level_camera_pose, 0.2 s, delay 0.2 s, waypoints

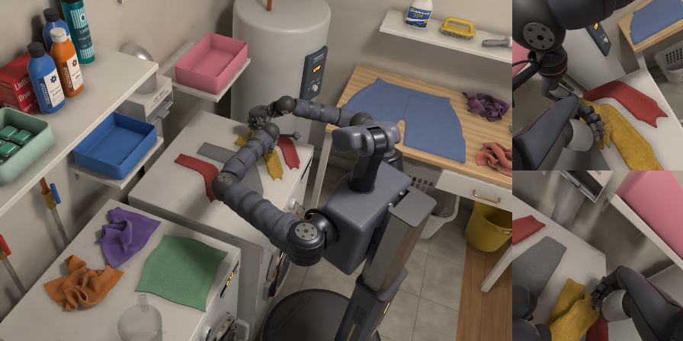R 67 1295 1539, -11 99 8, -82 -14 56, 0, tips 16 44 122, 21 57 125, 4 55 124, -12 51 122, -28 54 109. L 132 1295 1401, 0 100 3, -3 3 -100, 0, tips 16 -44 122, 21 -58 125, 4 -56 124, -12 -53 122, -28 -55 109. Base. Camera 2224, 4 71 70, 100 -6 0
R517824635489599508418486556000t500500500i500500500m500500500r500500500l500500500 L533824600500600503497503400000t500500500i500500500m500500500r500500500l500500500 B500500500

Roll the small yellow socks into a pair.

R513827633483598508412481543000t501509496i500492497m499498499r500501500l500501500 L535827600500600503512503401000t501490496i500509497m500499499r500499500
